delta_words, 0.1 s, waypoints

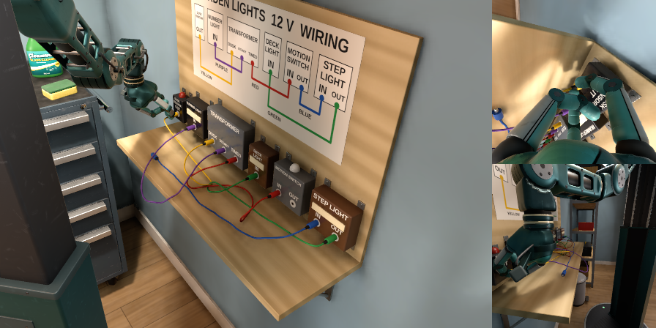R -231 627 1202, 57 78 26, 70 -63 33, 21, tips 0 29 105, 10 6 147, -14 8 149. Base. Camera 690, 2 56 83, 100 -3 0

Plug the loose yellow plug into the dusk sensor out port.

R right 8 away 8 tipaway 1 ccw 1 tipright 1 close 15t500500500i489493493m515491491 B500500500
